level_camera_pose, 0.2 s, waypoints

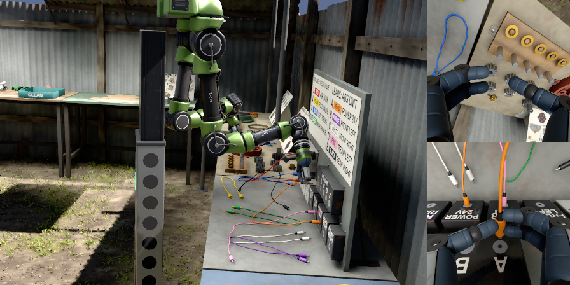R 394 583 1727, 16 99 1, -5 0 100, 4, tips 0 -9 126, 12 12 130, -12 12 131. L 147 574 2414, 25 96 9, -35 0 94, 24, tips 0 21 129, 12 -20 130, -12 -20 131. Base. Camera 766, 1 24 97, 100 -5 0
R598646682516599501495500600004t500500500i500500500m500500500 L537643853525596509465500594024t500500500i500500500m500500500 B500500500

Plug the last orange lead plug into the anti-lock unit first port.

R601646682515599500496500600000t500514490i500485491m500484490 L537643853525596509465500594025t500500499i500499500
